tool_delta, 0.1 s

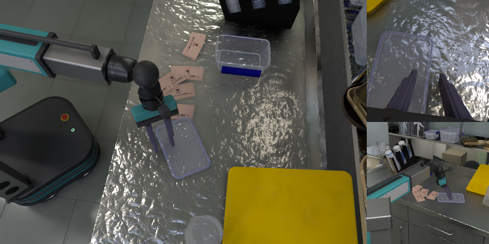R -32 938 360, 17 90 -41, -93 0 -38, 44. Camera 991, 3 90 43, 100 -3 0

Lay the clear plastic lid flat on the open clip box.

R499500504
